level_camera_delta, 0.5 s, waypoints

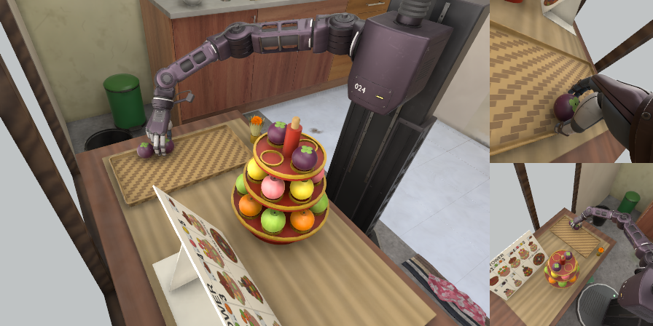R -216 618 744, 0 100 0, -16 0 -99, 59, tips 13 4 105, 20 75 106, 5 75 106, -8 34 55, -18 33 50. Base. Camera 659, 4 67 74, 100 -6 0

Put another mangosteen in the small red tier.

R501500500500500500487t500506500i500494500m500491500l501500499
